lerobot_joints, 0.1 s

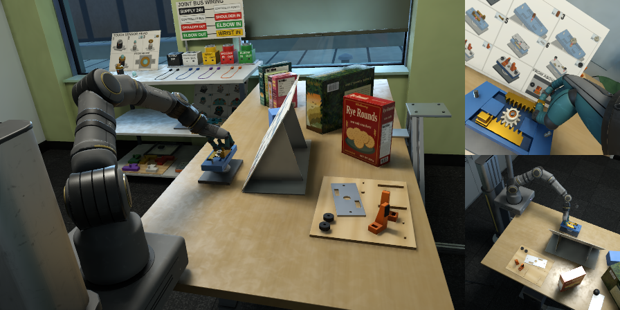R joints -32 51 -39 78 -15 50 116, 606 -54 101, 30 -5 -95, -6 -100 3, 0, tips 15 29 90, 16 45 92, 5 38 53. Torso joints 469. Base. Camera -435 -441 586, 86 30 -41, 29 -95 -9
{"j1.pos": -32.4, "j2.pos": 51.3, "j3.pos": -38.9, "j4.pos": 78.2, "j5.pos": -15.5, "j6.pos": 50.4, "j7.pos": 116.3, "grip.pos": 0, "thumb_x.pos": 14.9, "thumb_y.pos": 29.0, "thumb_z.pos": 90.3, "index_x.pos": 16.4, "index_y.pos": 45.1, "index_z.pos": 92.1, "middle_x.pos": 5.4, "middle_y.pos": 37.5, "middle_z.pos": 53.0, "t1.pos": 468.9, "forward.pos": 0.0, "left.pos": 0.0, "turn_left.pos": 0.0}

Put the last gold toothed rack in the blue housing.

{"j1.pos": -35.3, "j2.pos": 51.1, "j3.pos": -41.2, "j4.pos": 82.4, "j5.pos": -15.9, "j6.pos": 44.9, "j7.pos": 122.6, "grip.pos": 0, "thumb_x.pos": 16.8, "thumb_y.pos": 39.1, "thumb_z.pos": 85.2, "index_x.pos": 17.8, "index_y.pos": 34.2, "index_z.pos": 84.6, "middle_x.pos": 5.4, "middle_y.pos": 37.5, "middle_z.pos": 53.3, "t1.pos": 469.0, "forward.pos": 0.0, "left.pos": 0.2, "turn_left.pos": 0.0}
